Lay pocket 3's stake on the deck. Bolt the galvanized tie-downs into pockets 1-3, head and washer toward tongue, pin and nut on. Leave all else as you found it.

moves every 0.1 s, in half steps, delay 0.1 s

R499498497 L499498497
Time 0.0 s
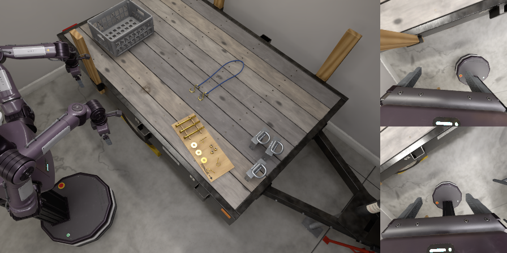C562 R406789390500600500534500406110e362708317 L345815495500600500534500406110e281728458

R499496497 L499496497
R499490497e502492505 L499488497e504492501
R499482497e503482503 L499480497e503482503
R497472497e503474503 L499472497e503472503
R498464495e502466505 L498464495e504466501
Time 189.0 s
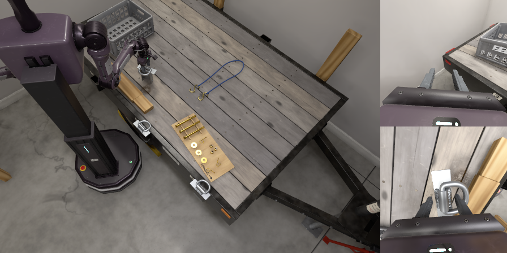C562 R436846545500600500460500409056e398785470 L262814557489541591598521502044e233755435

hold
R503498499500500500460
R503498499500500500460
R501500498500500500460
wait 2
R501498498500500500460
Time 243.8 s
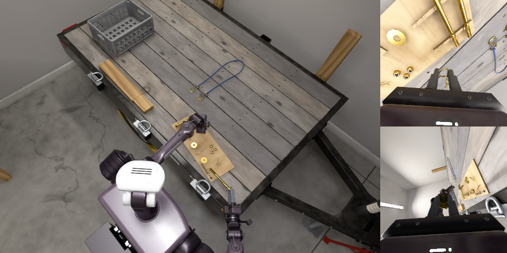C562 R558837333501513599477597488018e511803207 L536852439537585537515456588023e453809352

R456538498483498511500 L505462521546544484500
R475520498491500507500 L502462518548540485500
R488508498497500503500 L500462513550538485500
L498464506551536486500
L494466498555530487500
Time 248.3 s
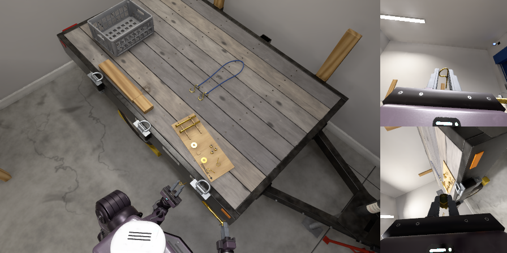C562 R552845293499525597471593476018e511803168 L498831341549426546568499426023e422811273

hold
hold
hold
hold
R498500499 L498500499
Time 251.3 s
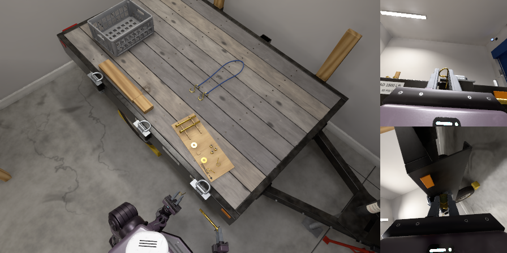C562 R552895292499525597471593476018e511852168 L498881340549426545568500426023e423860273

R498536499e498540499 L498536499e498540499
R498532499e499540497 L498532499e496540499
R498522499e499534497 L498524499e492534499
R498512499e501522498 L498514499e494520498
R498504499e500508500
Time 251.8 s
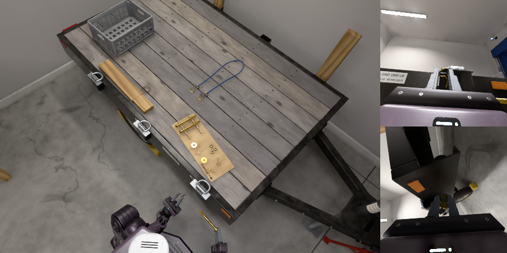C562 R552904292499525597471593476018e511863167 L498890340549426545568500426023e422871273

hold
hold
R504500508 L508504507
R511500518 L518506515
R522500533499498502500 L531508526500498500500
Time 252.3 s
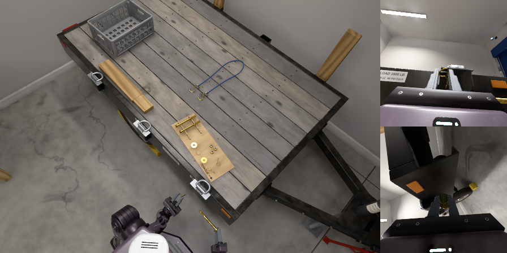C562 R553905293499524597471593476018e511864168 L498891340549426545567500426023e422872273

R528500546499498504500 L539512533499498502500
R533498552499498504500 L534508529
R532498549 L521504518
R521498537499500502500 L508502507
R512498521
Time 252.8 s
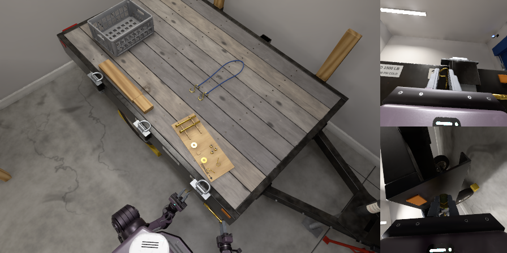C562 R561906305497526597470592475018e520869179 L507893347549426546568500427023e430874280

R506498508500500500500 L498498499502498501500
R499498502
L498500499500500500500
hold
hold
hold
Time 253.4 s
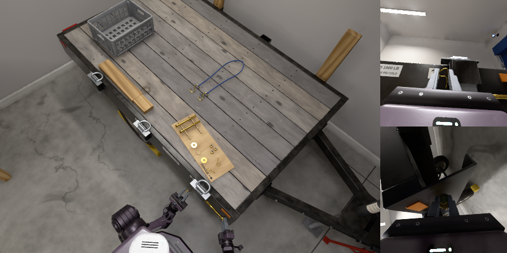C562 R562906308497527596469592474018e522870182 L507894348549426546569501427023e431874280

R494498504
R489498509499498502500
R488498511
R489498509502500501500
R491498507
R492498506
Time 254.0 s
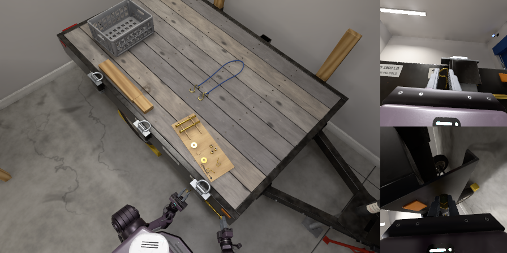C562 R560906311497527596469591473018e521871183 L507894348550426546569501427023e431874280

hold
hold
hold
R492498506
R485498514
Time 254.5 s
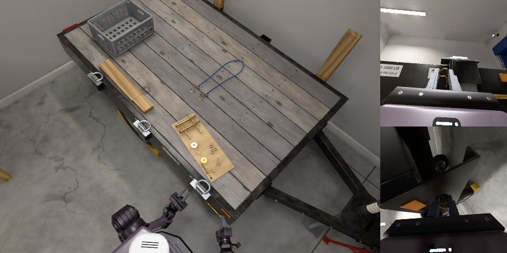C562 R559906312497527596469591473018e521871184 L507894348550426546569501427023e431874280

R474496525
R467498533
R471498530
R476498521
R482498515
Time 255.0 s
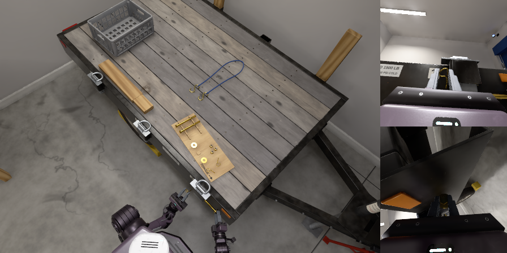C562 R552906319497527596469591474018e518873188 L507894348549426546569501427023e431874280

R488496511
R494496504
hold
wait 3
R500500500
hold
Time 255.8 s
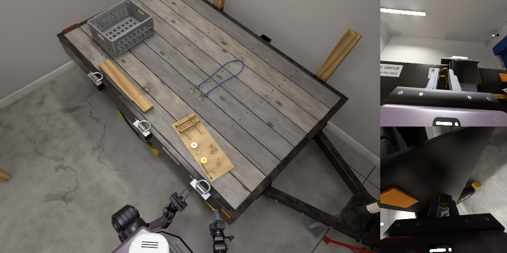C562 R550906321497527596469591474018e517873189 L507894348549426546569501427023e431874280

hold
R501496498
hold
hold
R494498504
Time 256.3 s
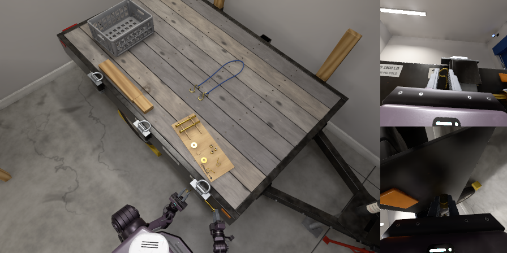C562 R551906321497527596469591473018e517873189 L507894348549426546569501427023e431874280

R490498509
R488498511
R485498512
R486498510
R491496507
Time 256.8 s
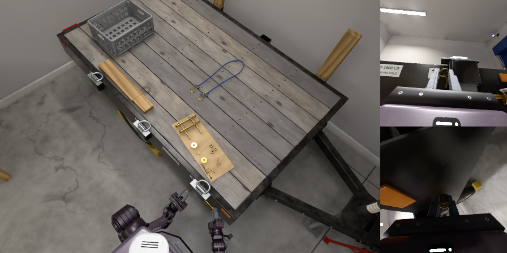C562 R548906323497527596469591474018e516874191 L507894348549426546569501427023e431874280

hold
R498498499
hold
R498498499
hold
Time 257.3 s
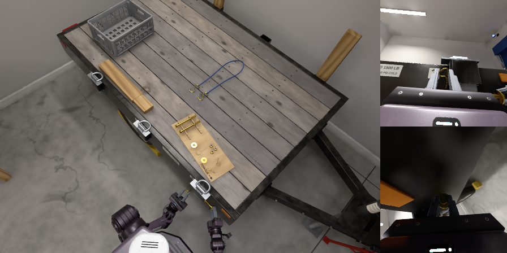C562 R547906324497527596469591473018e515874192 L507894348549426546569501427023e431874280

R494498506
R485498514
R474498525
R465498532
R471498530
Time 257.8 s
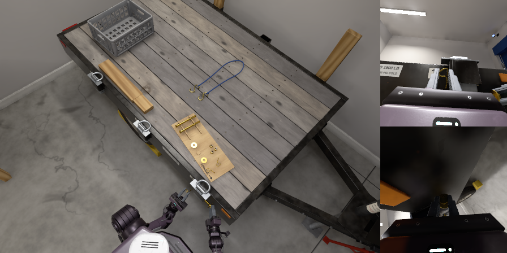C562 R544906328497527596469591474018e514874194 L507894348549426546569501427023e431874280

R478496522
R485496514
R489498509
R492498504
hold
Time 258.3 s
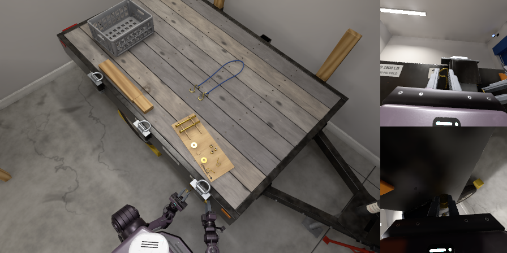C562 R538906334497527596469591473018e511875198 L507894348549426546569501427023e431874280

hold
R497498501497500503500 L501506498
R497498503493500508500 L502512501
R494498506488500515500 L501514503
R492498506483500519500 L501514503501500498500
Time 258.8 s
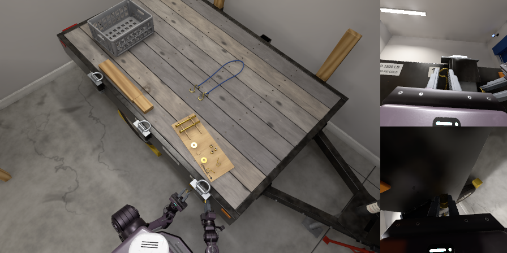C562 R538906334496530595467589471018e511875199 L508895348549426546569501427023e432875280

R492498504482500521500 L500508500
R495498502483500519500
R495498502487500514500
R496498501492500510500
R498498499498500506500
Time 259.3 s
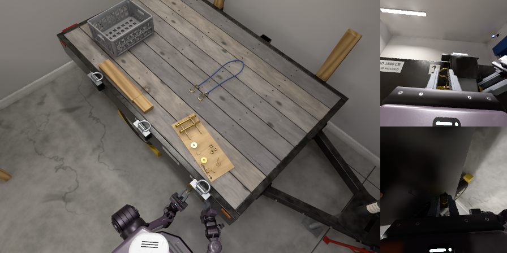C562 R536906336490544589452576457018e512875204 L508897348549426546569500427023e435875281

hold
hold
R501496498500500500500 L503494503
L506492508498500499500
L506494508
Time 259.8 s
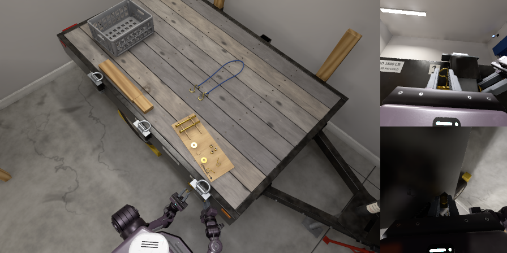C562 R536906336489546588450574455018e512875205 L508897349549426546569500427023e435875281

L506498506
L504502506
L503504503
L504502501
L504502501
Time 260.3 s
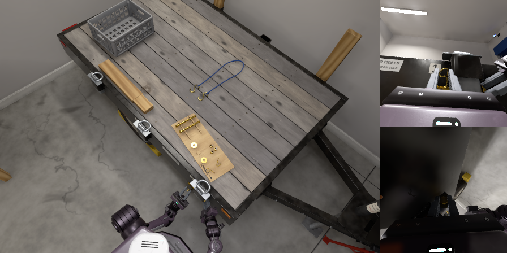C562 R536906336489546588450574455018e512875205 L510897351549426546569499427023e436875283

R498498499 L501502503499500502500
hold
hold
hold
L502502501
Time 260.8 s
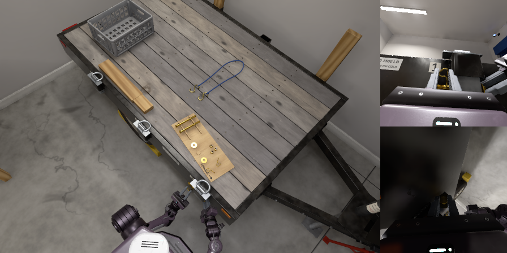C562 R536906336489545588450574455018e512876205 L510898351549427547568500427023e436875283

L505506504
L508508507
L509510510
L511510510
L511512510
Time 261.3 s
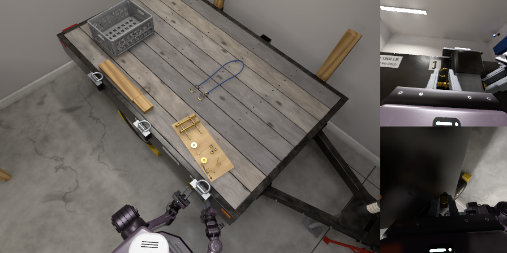C562 R536906336489545588450575456018e512875205 L512899353549426546568500427023e440875286

L509514510
L507516509
L504512506
L499506502
hold
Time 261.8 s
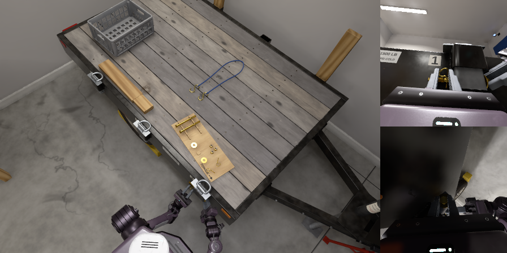C562 R536906336489545589450575456018e512875205 L514902355549426546568499427023e445875290

hold
L493498495
L490496492
L489492490
L489492490
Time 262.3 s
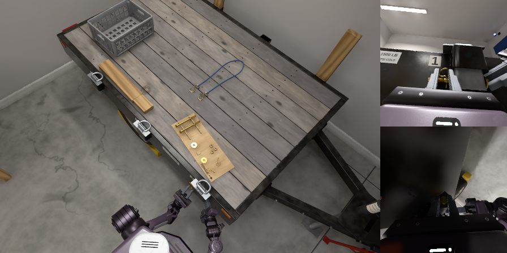C562 R536906336488545589450574456018e512876205 L514901354549427547569500427023e443875288

L492494493
hold
hold
R500498500500502500510 L497496497501502498510
L497496497501502498507
hold
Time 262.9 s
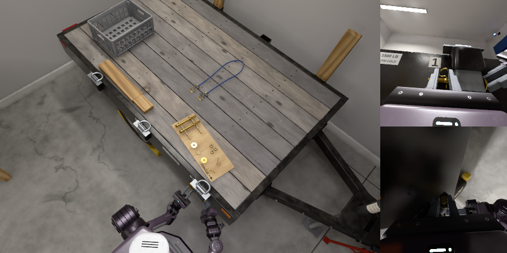C562 R536906336487545588450574455018e513876205 L513901353550427547568499427023e441875287

R500498500
hold
L498500499
hold
hold
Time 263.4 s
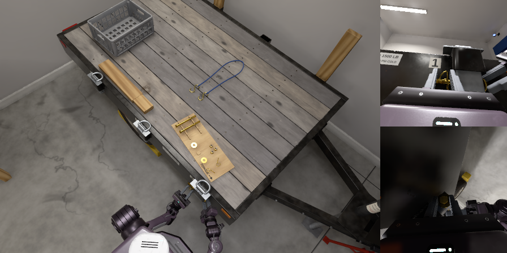C562 R536906336488546588450574455028e512875205 L512901353549426546568499427030e441875287

R501498498
R501496492 L496506494
R501492484e505498485 L489516488
R502484469 L479528480
R503480461 L474532476
